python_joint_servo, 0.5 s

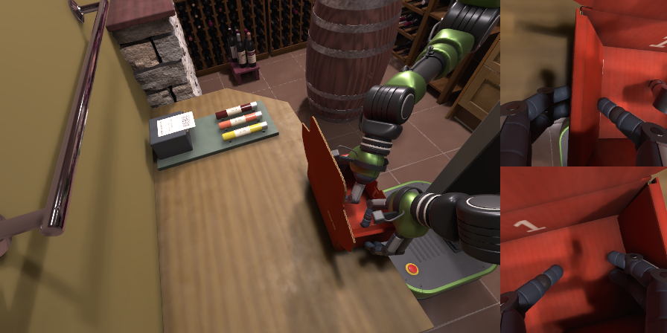R joints -26 -3 96 19 -55 119, 494 -26 841, 33 -14 -93, -28 -96 5, 53, tips 0 -33 144, 12 36 146, -12 37 145. L joints -2 -4 97 48 -82 73, 492 111 849, 32 -14 -94, -17 -98 9, 30, tips 0 24 144, 12 -23 146, -12 -23 146. Torso joints 710. Base. Camera 750 266 1410, -8 -61 -78, -95 28 -12
right.servo_j([-0.460, -0.059, 1.672, 0.324, -0.954, 2.081])
right.gripper.move(0.053)
right.move_thumb(0.000, -0.033, 0.144)
right.move_index(0.012, 0.036, 0.146)
right.move_middle(-0.012, 0.037, 0.145)
left.servo_j([-0.027, -0.077, 1.689, 0.835, -1.437, 1.276])
left.gripper.move(0.030)
left.move_thumb(0.000, 0.024, 0.144)
left.move_index(0.012, -0.023, 0.146)
left.move_middle(-0.012, -0.023, 0.146)
torso.move(0.710)
base.move(0.000, 0.000, 0.000)

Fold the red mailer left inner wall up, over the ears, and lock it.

right.servo_j([-0.456, -0.061, 1.648, 0.336, -0.936, 2.069])
right.gripper.move(0.057)
right.move_thumb(0.000, -0.038, 0.145)
right.move_index(0.012, 0.037, 0.146)
right.move_middle(-0.012, 0.037, 0.146)
left.servo_j([-0.027, -0.072, 1.685, 0.829, -1.435, 1.278])
left.gripper.move(0.009)
left.move_thumb(0.000, 0.016, 0.142)
left.move_index(0.012, -0.015, 0.145)
left.move_middle(-0.012, -0.015, 0.144)
torso.move(0.709)
